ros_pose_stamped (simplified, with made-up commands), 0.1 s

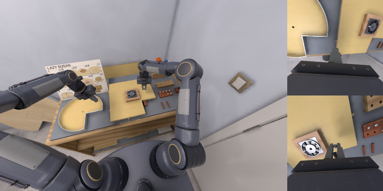R 582 -156 130, -1 0 -100, -25 -97 0, 12. L 495 210 200, 0 -26 -96, 2 -96 26, 0. Base. Head -14 52. Camera 47 -18 740, 60 -15 -79, -24 -97 0
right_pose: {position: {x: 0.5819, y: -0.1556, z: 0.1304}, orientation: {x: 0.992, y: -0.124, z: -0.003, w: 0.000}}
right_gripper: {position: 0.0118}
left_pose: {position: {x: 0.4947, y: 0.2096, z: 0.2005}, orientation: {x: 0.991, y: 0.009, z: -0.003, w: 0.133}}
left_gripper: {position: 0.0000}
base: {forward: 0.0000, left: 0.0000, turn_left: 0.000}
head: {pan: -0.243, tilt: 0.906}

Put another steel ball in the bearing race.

right_pose: {position: {x: 0.5935, y: -0.0935, z: 0.1293}, orientation: {x: 0.989, y: -0.145, z: -0.004, w: 0.001}}
right_gripper: {position: 0.0000}
left_pose: {position: {x: 0.4949, y: 0.2096, z: 0.2004}, orientation: {x: 0.991, y: 0.009, z: -0.003, w: 0.133}}
left_gripper: {position: 0.0003}
base: {forward: 0.0001, left: -0.0001, turn_left: 0.000}
